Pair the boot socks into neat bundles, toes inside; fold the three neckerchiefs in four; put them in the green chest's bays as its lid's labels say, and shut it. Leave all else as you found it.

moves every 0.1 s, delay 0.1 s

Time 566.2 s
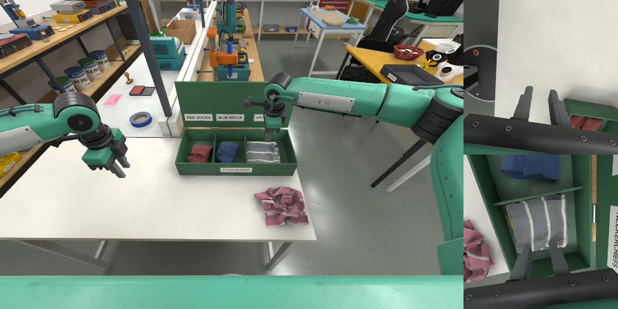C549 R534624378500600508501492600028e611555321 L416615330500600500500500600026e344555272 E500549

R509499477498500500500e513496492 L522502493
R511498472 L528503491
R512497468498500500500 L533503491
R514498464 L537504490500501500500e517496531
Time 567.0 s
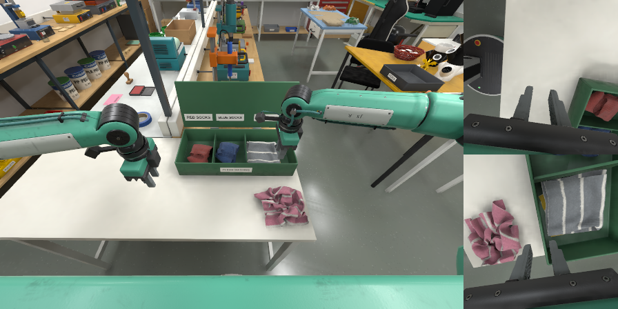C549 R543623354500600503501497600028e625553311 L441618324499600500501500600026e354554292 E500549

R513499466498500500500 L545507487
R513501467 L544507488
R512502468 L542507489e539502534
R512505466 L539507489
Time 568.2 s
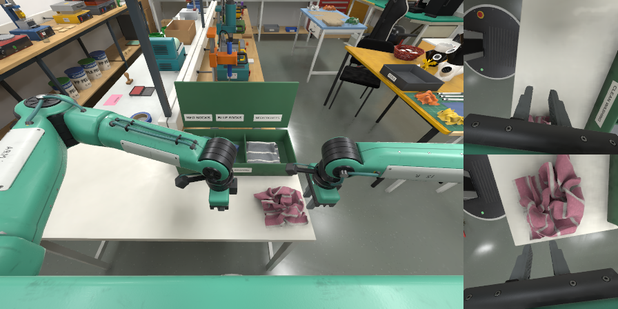C549 R559633312500600500501500600028e646558286 L493631311499600500501500600026e403563328 E500549

R505514487 L534514491
R503515491 L531513492
R502516495 L528512492
R501517497 L524511493
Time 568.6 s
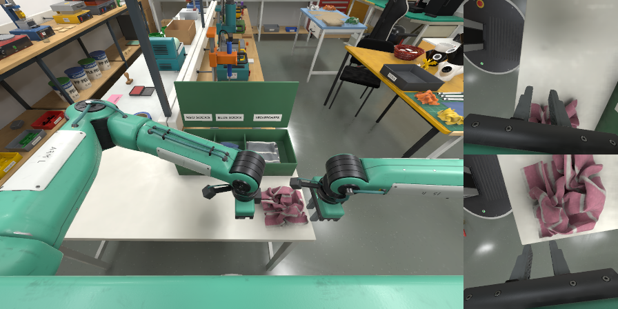C549 R562640306500600500501500600028e648562282 L509638307499600500501500600026e423570332 E500549

R500517498501501500500 L519509494
R500513498 L513506496
R499509498501500500500 L508503497
R499504498 L503501498
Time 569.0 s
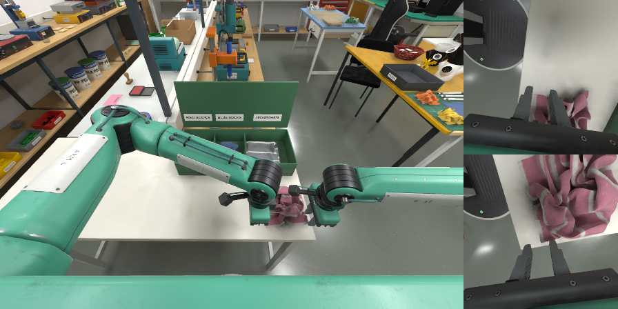C549 R562647306500600501502499600028e648565282 L517641305499600500501500600026e430573333 E500549

L500500498
R499499499
hold
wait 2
L498499499
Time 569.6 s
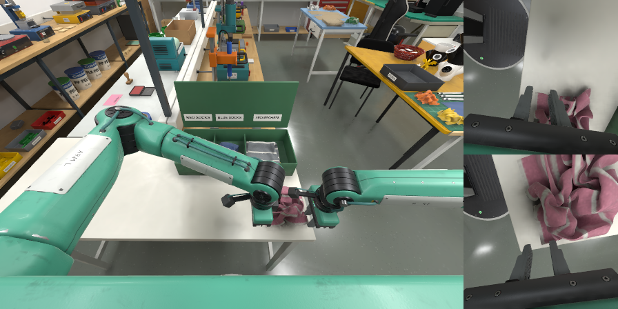C549 R562648305500600501502499600028e648565282 L518642304500600500501500600026e430573333 E500549

R498499499 L497499499
hold
R498499499
hold
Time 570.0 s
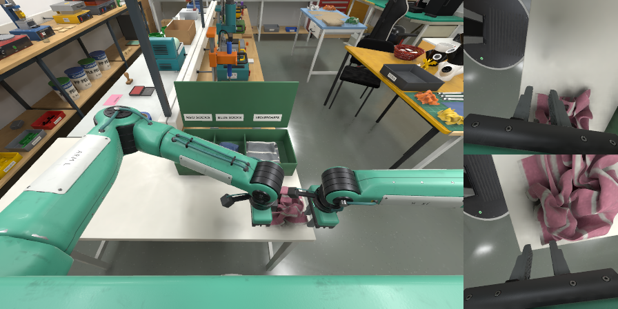C549 R562648305500600501502499600028e648565282 L517642304500600500501500600026e430573333 E500549

hold
R499503498
R500507498500500500497
R500511497
R501514496
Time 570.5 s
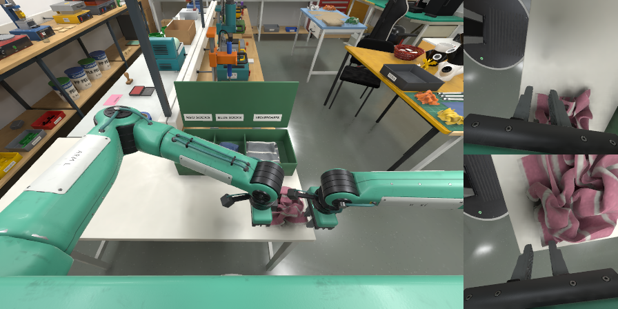C549 R562651305499600501502499600025e647567283 L517642304500600500501500600026e430573333 E500549

R500514497
R500513498500499499500
R499509500e498502505
R499506501e498501504
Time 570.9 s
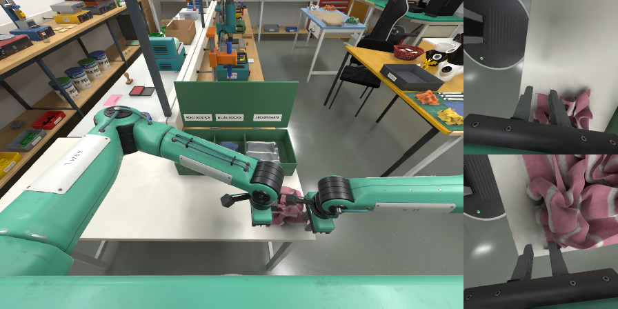C549 R562657304500600501501499600025e646569284 L517642304500600500501500600026e430573333 E500549

R499504502e499500503 L498500499
R500504502e499499503
R500503501e500501501
R499500500e500502500
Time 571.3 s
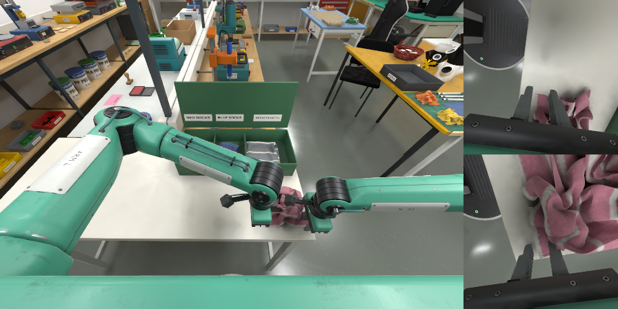C549 R563659306500600501501499600025e646569284 L517642304500600500501500600026e430574332 E500549

hold
L499499499
hold
R499500499
R499501500
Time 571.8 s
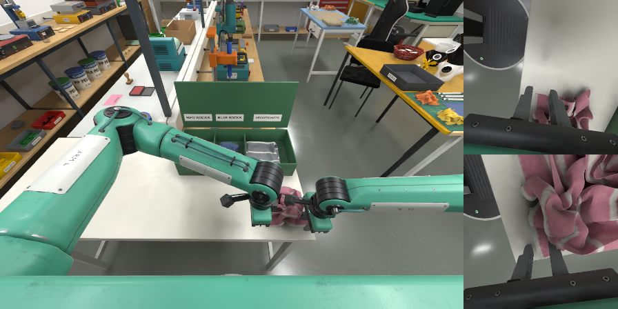C549 R562659306500600501501499600025e646570284 L517642305500600500501500600026e430573333 E500549

R499502499
R499501499
R499501499
R499502499
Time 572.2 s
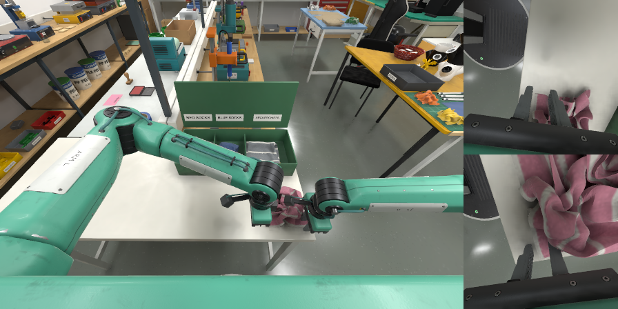C549 R562660306500600501501499600025e646570285 L517642305500600500501500600026e430573332 E500549

R499502499
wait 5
R499501499
hold
hold
R499501500500500500496
hold
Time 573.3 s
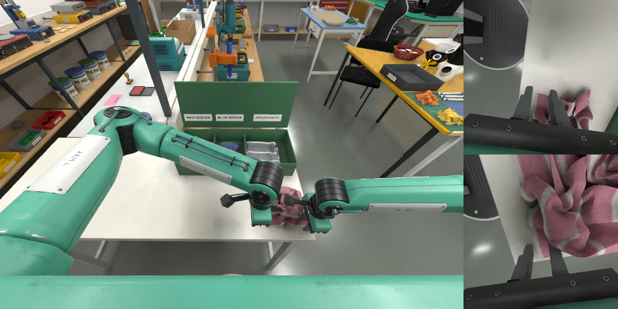C549 R562660306500600501501499600025e646570285 L517642305500600500501500600026e430574333 E500549

R499501501500500500496
R500502501
R500501502500500500495
hold
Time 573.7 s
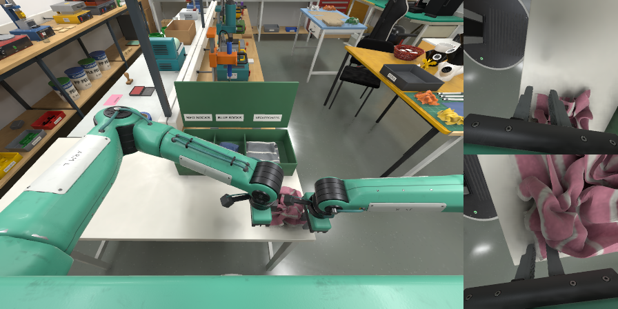C549 R562660306500600502501498600014e646570285 L517642305500600500501500600026e430574333 E500549

R499502502500500500496
hold
R500501501500500500496
R500501502
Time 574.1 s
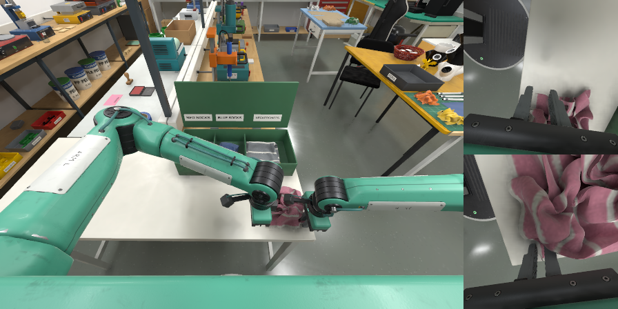C549 R562660307500600502501498600011e646570285 L517642305500600500501500600026e430574333 E500549

R500502502499500500496
R499502501
R499502501
hold
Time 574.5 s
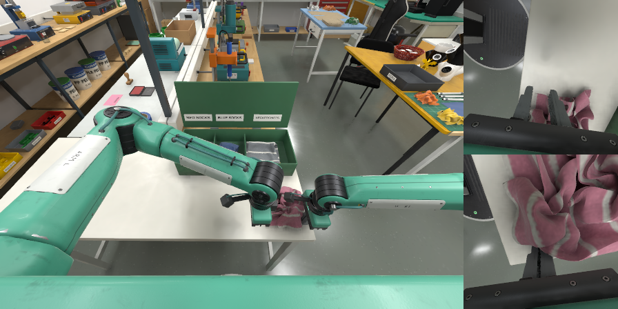C549 R562660308500600501501499600002e646570285 L517642305500600500501500600026e430574333 E500549

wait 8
R500502499
hold
hold
hold
hold
hold
R500501499
hold
hold
R500502499
hold
hold
hold
hold
hold
R500501499
hold
R500502499
hold
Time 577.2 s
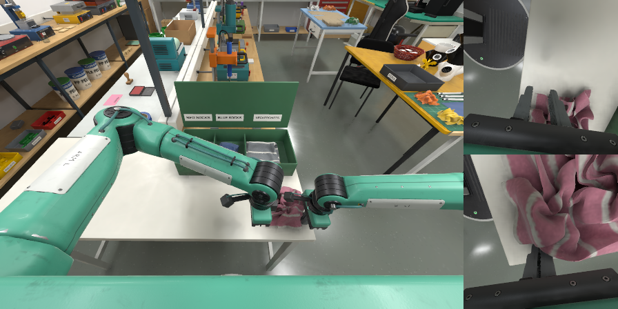C549 R563660308500600501501499600002e646570285 L517642305500600500501500600026e430574333 E500549

hold
hold
hold
hold
R500501499
hold
R500502499
hold
hold
hold
hold
hold
R500501499
hold
hold
R500502499
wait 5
R500501499
hold
hold
R500502499
hold
hold
R500499499
R501498498
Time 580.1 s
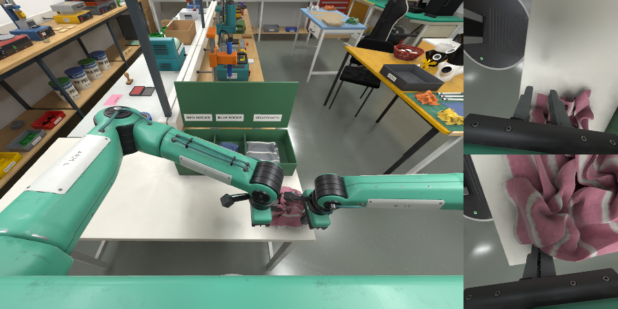C549 R563660308500600501501499600002e646570285 L517642305500600500501500600026e430574333 E500549

R502495498
R503493497
R505492497499501499500
R508493497 L499499499
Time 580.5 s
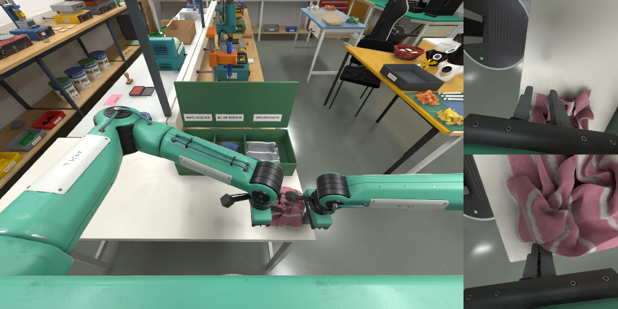C549 R564658308500600501501499600002e647569283 L517642304500600500501500600026e430573332 E500549

R510493497500500500500
R512493497
R512494496
R511495496
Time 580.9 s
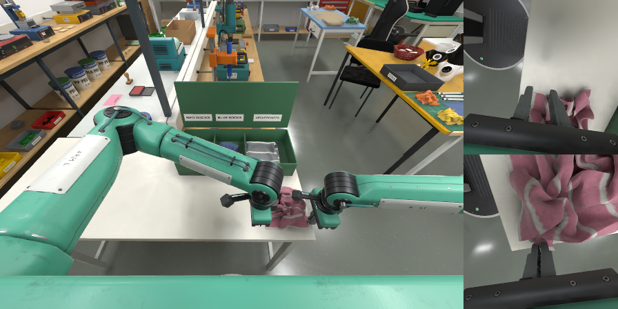C549 R568655307500600500501500600002e650567278 L517642305500600500501500600026e430573332 E500549

R508496497
R506497498
hold
hold
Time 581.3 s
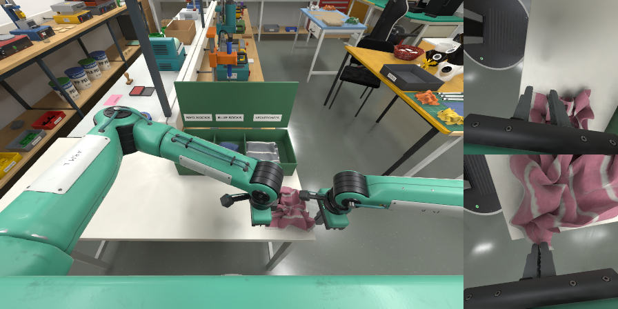C549 R573654306500600500502500600002e652566273 L517642305500600500501500600026e430573333 E500549

hold
hold
hold
L503502498
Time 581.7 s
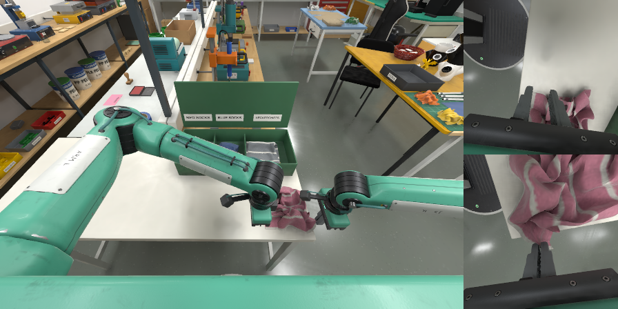C549 R572654306500600500501500600002e652566273 L517642305500600500501500600026e430573333 E500549

L507505498
L511509497501501499500
L515513496
L517515496
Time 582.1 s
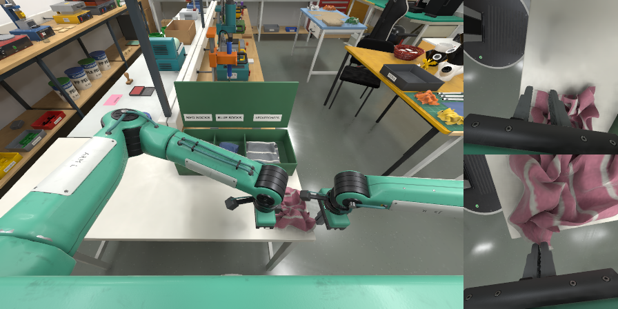C549 R572654306500600500501500600002e652566273 L522646304500600501502499600026e435576332 E500549

L518516496501500500500
L515516496
L511515498
L506515499
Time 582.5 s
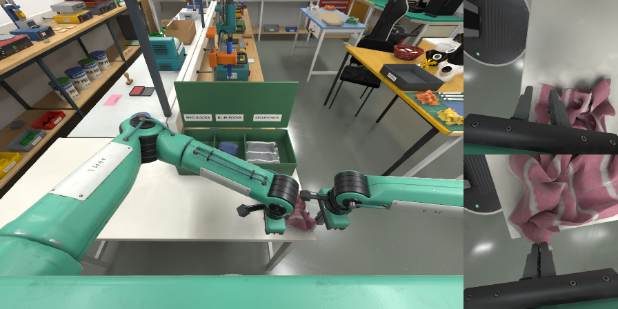C549 R572654306500600500501500600002e652566273 L528653303500600502502498600026e441580331 E500549

L503514499
L502512499501500499500
L501509499
L500505500
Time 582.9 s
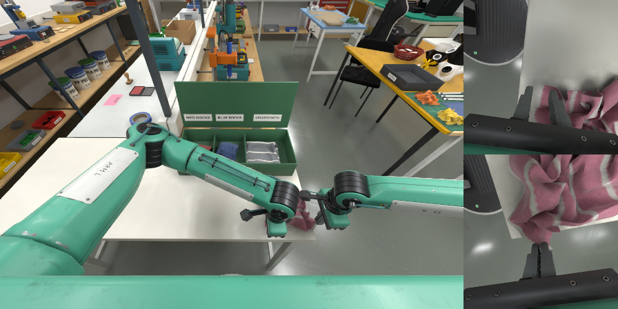C549 R572654306500600500501500600002e652566273 L530659303500600502502498600026e443584330 E500549

L499501500
hold
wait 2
L499500499
L499501499
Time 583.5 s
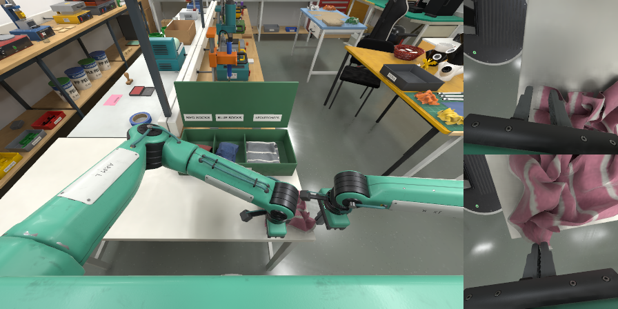C549 R572654306500600500501500600002e652566273 L530659303500600503502497600026e443585330 E500549

L499501499
L499501499
L499502499
L499502499
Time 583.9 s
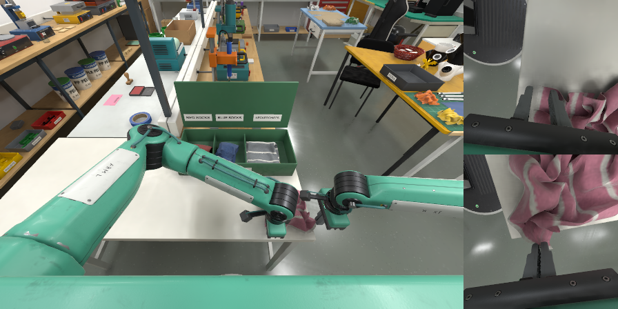C549 R572654306500600500501500600002e652566273 L530660303500600503502497600026e443585330 E500549

L499502499
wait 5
L499501499
hold
hold
L499501499499500500497
L499502500
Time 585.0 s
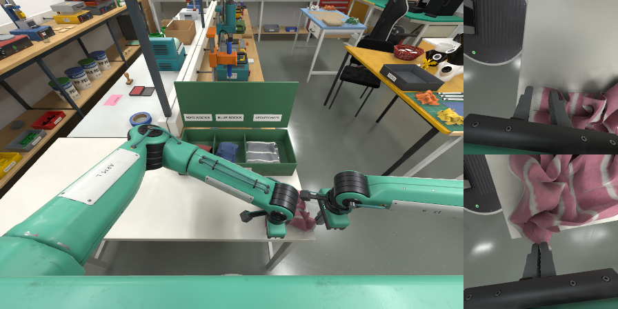C549 R572654306500600500501500600002e652566273 L530660303500600503502497600023e443585330 E500549

L499502501500500500496
L499501501
L499501501500500500497
L499501502
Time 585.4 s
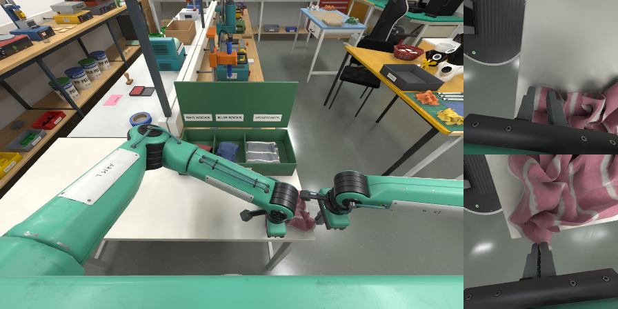C549 R572654306500600500501500600002e652566273 L530660304500600503502497600016e443585330 E500549

L499502502500500500496
hold
L499501501500500500496
L499501502
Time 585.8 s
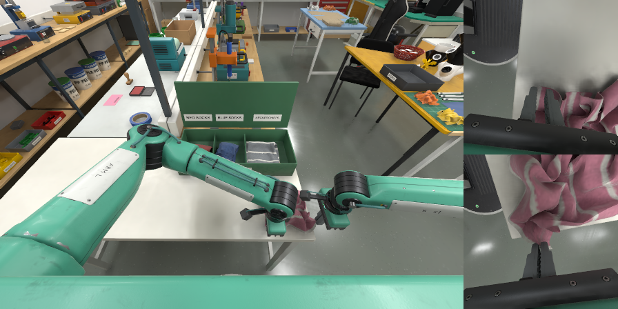C549 R572654306500600500501500600002e652566273 L530660304500600503502497600009e443585330 E500549

L499502502500500500497
L499502502
L499501501
L499501502
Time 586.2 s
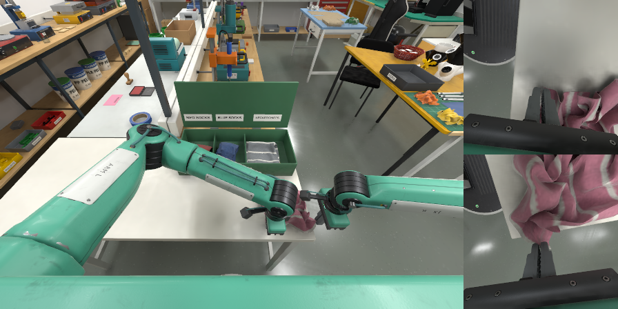C549 R572654306500600500501500600002e652566273 L530660305500600502502498600004e443585330 E500549

L499501502500500500495
hold
hold
L499502499
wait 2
L499501499
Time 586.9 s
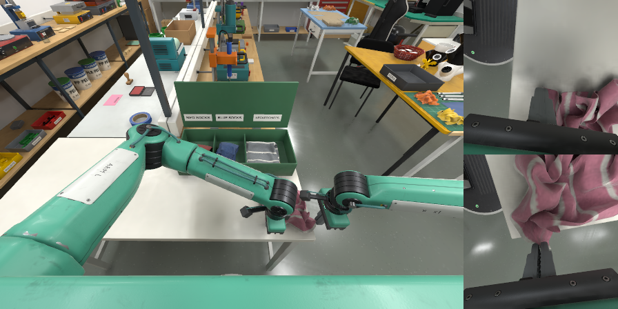C549 R572654306500600500501500600002e652566273 L530660306500600502502498600000e443585330 E500549

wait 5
L499499498499500500510
L498498496499500500512
L498497496499499500500
R499498499 L499496496499499500505
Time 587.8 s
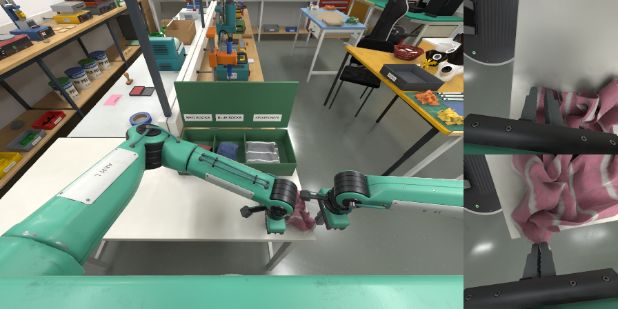C549 R572654306500600500501500600002e652566273 L530660305500600501502499600012e443585330 E500549

L499497497499500500500
L499498500499500500506
L499499502
L500500503500500500505
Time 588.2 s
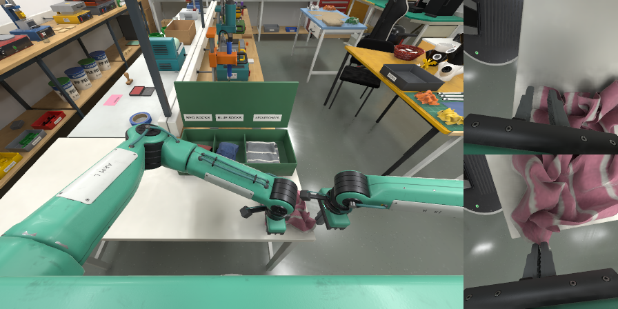C549 R572654306500600500501500600002e652566273 L530659305500600500501500600023e442585330 E500549

L500500503
hold
hold
L499500500
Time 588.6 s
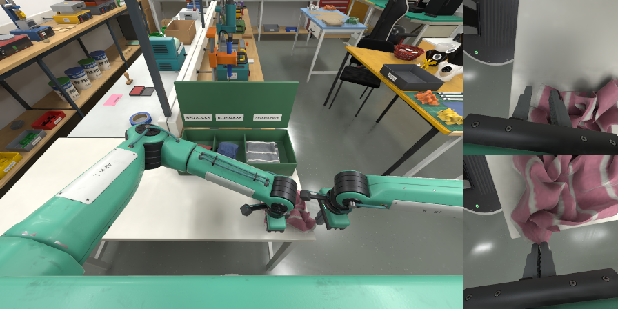C549 R572654306500600500501500600002e652566273 L530659306500600500501500600028e442585330 E500549

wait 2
L499499499
hold
L499500499
L499502499
L499503499
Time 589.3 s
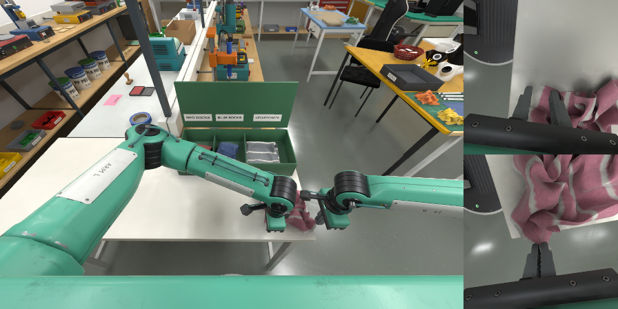C549 R572654306500600500501500600002e652566273 L530660306500600500501500600028e442585330 E500549

L499502499
L499502499
L499503499
hold
L499502499
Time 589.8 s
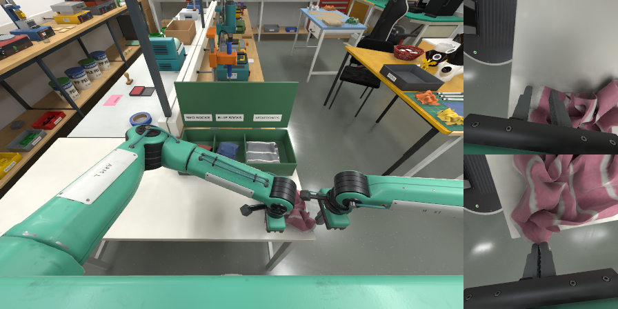C549 R572654306500600500501500600002e652566273 L530660306500600500501500600028e442586330 E500549

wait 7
L499502499500500500497
L499502500
L499502501499500500493
L499502501
L499502501500500500496
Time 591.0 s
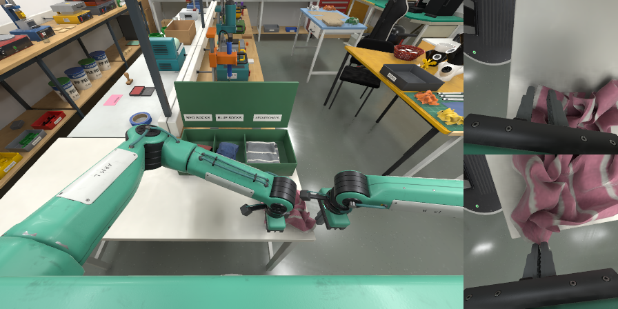C549 R572654306500600500501500600002e652566273 L530660307500600500501500600021e442585330 E500549

L499502501
L499502501500500500496
L499502501
L499502501499500500496
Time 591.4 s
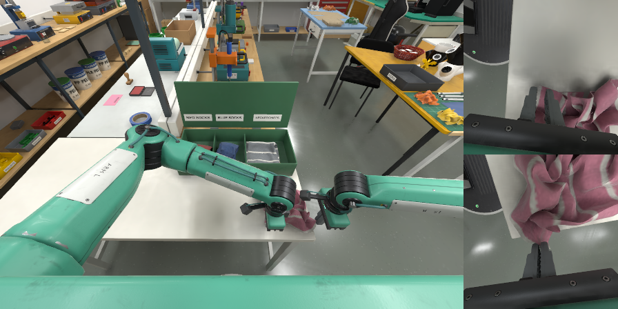C549 R572654306500600500501500600002e652566273 L530660308500600500501500600013e442585330 E500549

L499502502
L499503502500500500497
hold
L498502501
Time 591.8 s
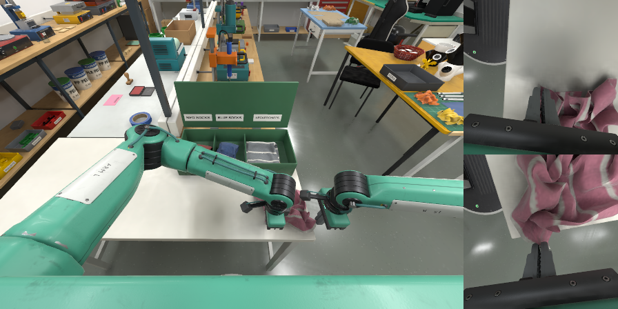C549 R572654306500600500501500600002e652566273 L531660308500600500501500600003e442585330 E500549

L498502502
L499502502500500500495
hold
hold
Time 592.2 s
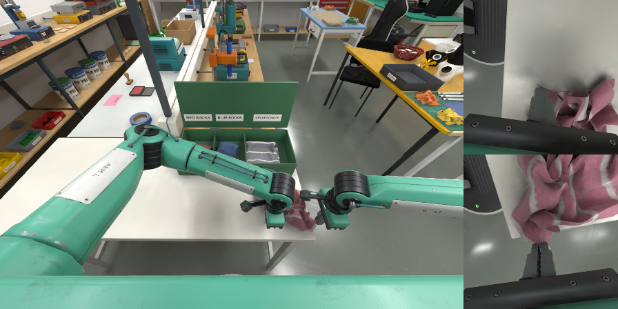C549 R572654306500600500501500600002e652566273 L531660309500600500502500600000e442585330 E500549

hold
L498503500
hold
hold
L499502500
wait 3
L498503499
hold
hold
L498502499
L498501498
L498501495
L497501493
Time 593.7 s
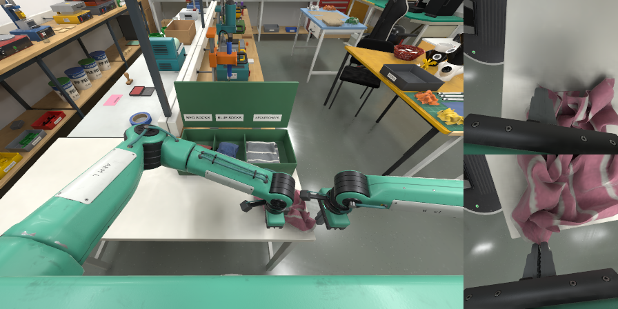C549 R572654306500600500501500600002e652566273 L530660309500600500502500600000e442585330 E500549

L497501490
L497501489
L497501488
L497501488
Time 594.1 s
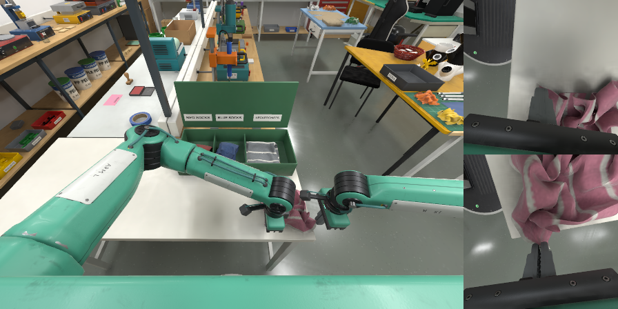C549 R572654306500600500501500600002e652566273 L530660305500600500501500600000e442586330 E500549

L497501489
L497501490
L497501491
L498501493
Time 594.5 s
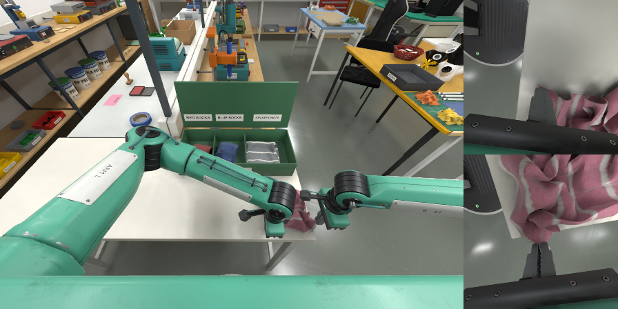C549 R572654306500600500501500600002e652566273 L529660302500600500501500600000e442587330 E500549

L498501495
hold
L499501498
hold
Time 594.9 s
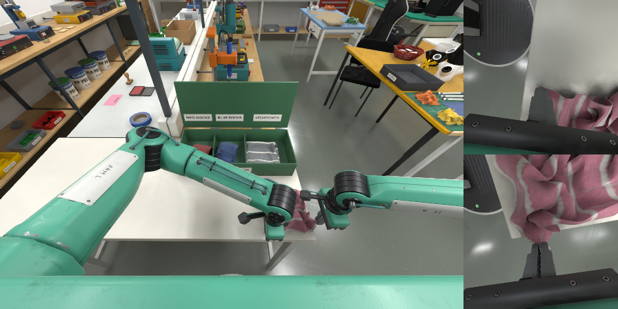C549 R572654306500600500501500600002e652566273 L529660300500600500501500600000e442587329 E500549

hold
L499498499500500500510
L499497498500500500508
L499496498
L499494499500499500506
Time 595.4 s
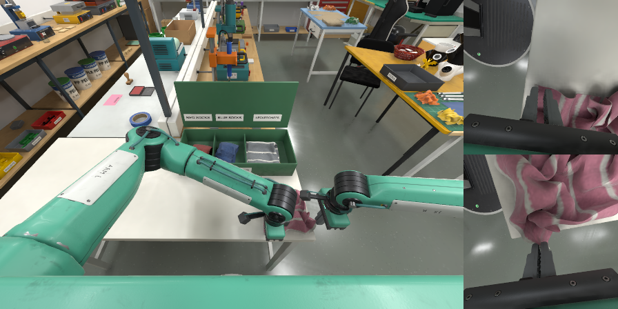C549 R572654306500600500501500600002e652566273 L529659300500600500501500600010e442586330 E500549

L499494501
L499496503500500500516
L499498505
L499498507500500500510
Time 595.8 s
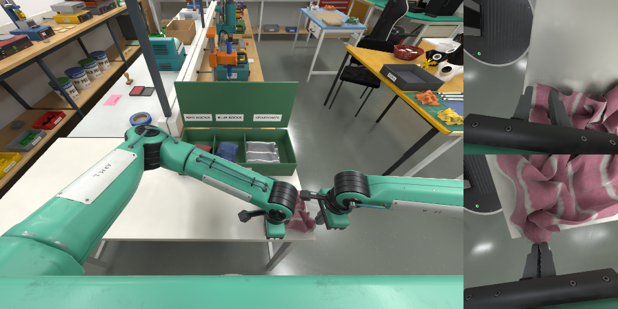C549 R572654306500600500501500600002e652566273 L529658302500600500501500600026e442585330 E500549

L499498506
L499498504
hold
hold
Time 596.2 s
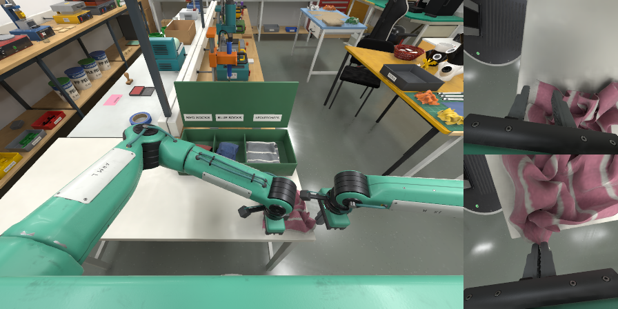C549 R572654306500600500501500600002e652566273 L529657304500600500501500600036e441585330 E500549

hold
L500500501
L500500504501500500503
L500500505
L499501505
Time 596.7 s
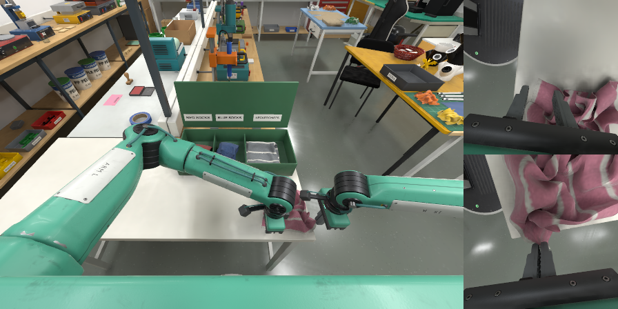C549 R572654306500600500501500600002e652566273 L529658305500600501501499600039e441585330 E500549

L499502504
L499502502
L499501501
L499501501
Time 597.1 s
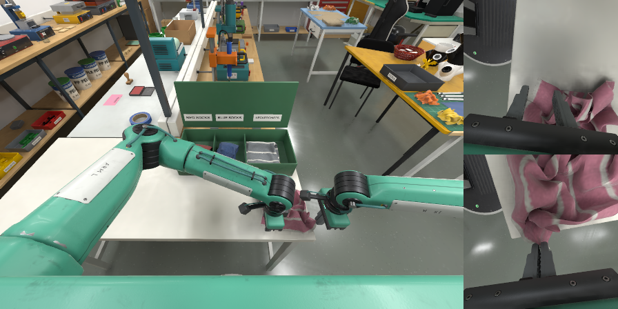C549 R572654306500600500501500600002e652566273 L529659307500600501501499600039e441585330 E500549

hold
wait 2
L499500499
L499501499
L499502499
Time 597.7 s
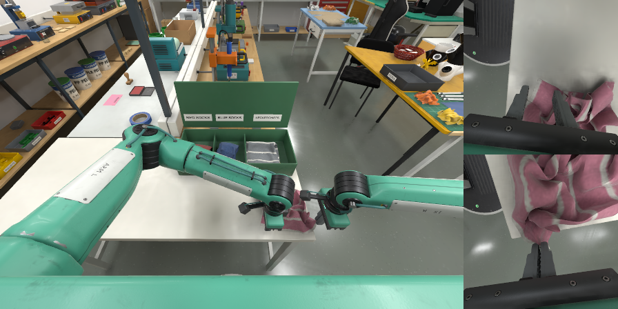C549 R572654306500600500501500600002e652566273 L529659307500600501501499600039e441585330 E500549

L499502499
L499502499
L499503499
L499503499
